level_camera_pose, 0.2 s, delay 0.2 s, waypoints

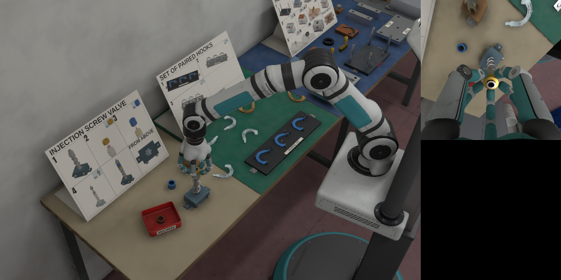R -45 1347 1161, 1 100 0, 48 0 -88, 31, tips 0 -23 146, 22 -7 147, 14 19 146, -14 19 147, -22 -7 146. Base. Camera 1512, 0 72 70, 100 0 0
R489837540501600500548500412031t500500500i500500500m500500500r500500500l500500500 B500500500

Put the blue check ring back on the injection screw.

R489837540500600500548500412038t500496500i504499500m502503500r498503500l496498500 B500499500
